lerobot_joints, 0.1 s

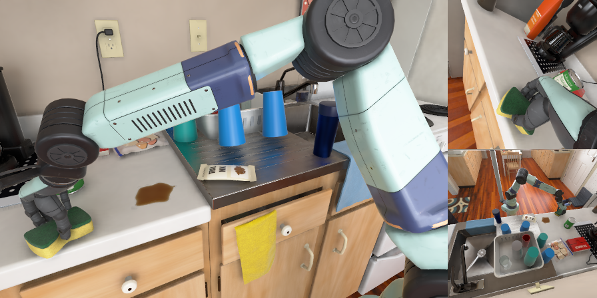R joints 17 36 41 82 -52 42 47, 670 95 27, 0 0 -100, 100 -9 0, 37, tips 16 18 125, 21 70 126, 4 68 125, -13 66 122, -27 65 109. Camera 251 313 362, 30 -85 -44, -94 -34 0
{"j1.pos": 17.3, "j2.pos": 35.6, "j3.pos": 40.9, "j4.pos": 81.7, "j5.pos": -51.6, "j6.pos": 42.1, "j7.pos": 47.1, "grip.pos": 38, "thumb_x.pos": 16.5, "thumb_y.pos": 17.6, "thumb_z.pos": 124.9, "index_x.pos": 21.2, "index_y.pos": 69.9, "index_z.pos": 125.7, "middle_x.pos": 3.8, "middle_y.pos": 68.4, "middle_z.pos": 125.2, "ring_x.pos": -12.9, "ring_y.pos": 65.7, "ring_z.pos": 122.1, "little_x.pos": -27.3, "little_y.pos": 65.0, "little_z.pos": 108.8}

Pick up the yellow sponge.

{"j1.pos": 17.3, "j2.pos": 35.6, "j3.pos": 40.9, "j4.pos": 81.7, "j5.pos": -51.5, "j6.pos": 42.1, "j7.pos": 47.1, "grip.pos": 25, "thumb_x.pos": 15.5, "thumb_y.pos": 22.6, "thumb_z.pos": 123.9, "index_x.pos": 21.2, "index_y.pos": 66.9, "index_z.pos": 124.7, "middle_x.pos": 3.8, "middle_y.pos": 66.3, "middle_z.pos": 125.0, "ring_x.pos": -12.0, "ring_y.pos": 62.1, "ring_z.pos": 121.9, "little_x.pos": -27.0, "little_y.pos": 64.6, "little_z.pos": 108.7}
